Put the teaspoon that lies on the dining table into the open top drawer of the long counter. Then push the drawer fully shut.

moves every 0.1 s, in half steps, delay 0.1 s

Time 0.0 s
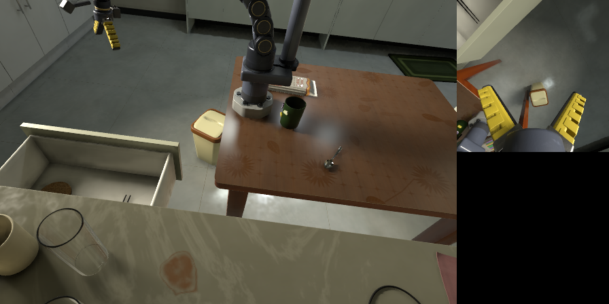C549 R414596440489599488434502575088e462523451

hold
R503500493499500502500
R509504482497498503500
R521510463492494503500
R536516443489492506500
R549518427488492508500
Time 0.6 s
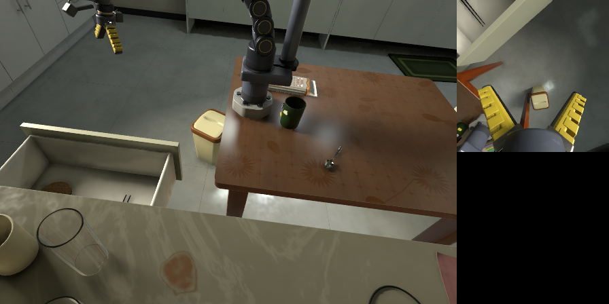C549 R417597434487598484432504573088e464522449

R559520418488492508500
R565518412488492508500
R569518414489492506500
R574520418490492504500
R577518421490494504500
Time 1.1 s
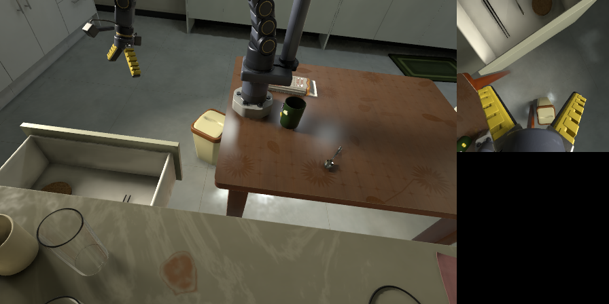C549 R434602412482594472427506568088e474521440

R580518424491494505500
R584520430492494503500
R587518434492494503500
R590516437495496502500
R591516440495496502500
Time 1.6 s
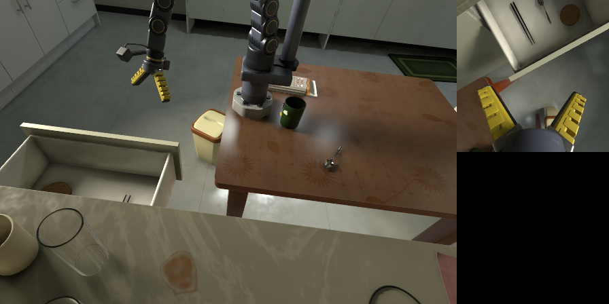C549 R457607392480591464423508563088e486521430

R596518444495496502500
R598518449495496502500
R598520453497496503500
R599518458497496503500
R605518464497496501500
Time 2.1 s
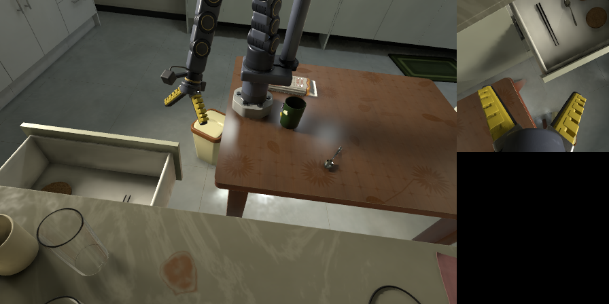C549 R483612378479589460420508560088e499523418

R606518467497498501500
R604518471
R608520477502498501500e573514458
R608520483504498500500e585512459
R608522488504498500500e583514464
